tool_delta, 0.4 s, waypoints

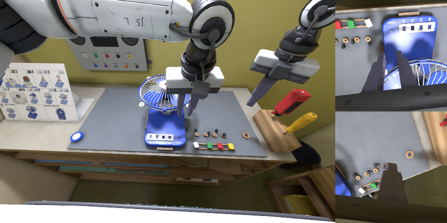R 313 293 300, -1 100 0, 82 1 -58, 0. L 58 297 255, -2 99 14, -100 -1 -5, 24. Camera 489, 0 76 65, 100 0 0

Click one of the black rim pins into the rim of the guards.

R539517519499501494500 L503420589497473481500
